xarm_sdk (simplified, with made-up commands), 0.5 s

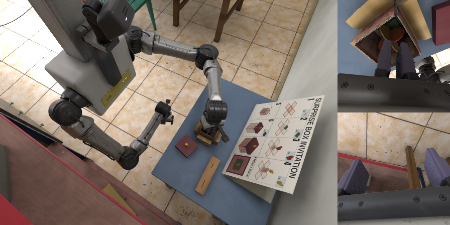R 279 90 600, -4 0 -100, 90 44 -3, 94. L 564 84 858, 2 -1 -100, -71 -71 0, 13. Base. Camera 591 -287 1687, -26 37 -89, 85 52 -4
right.set_servo_cartesian([279.1, 90.5, 600.0, -178.2, -1.2, 115.8])
right.set_gripper_position(850)
left.set_servo_cartesian([564.2, 84.2, 857.6, -179.9, -1.1, -44.9])
left.set_gripper_position(114)
base.move(0.0, 0.0, 0.0)

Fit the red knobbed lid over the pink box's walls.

right.set_servo_cartesian([279.2, 90.4, 600.0, -178.2, -1.2, 115.8])
left.set_servo_cartesian([523.0, 7.1, 868.9, -180.0, -17.9, -43.2])
left.set_gripper_position(412)
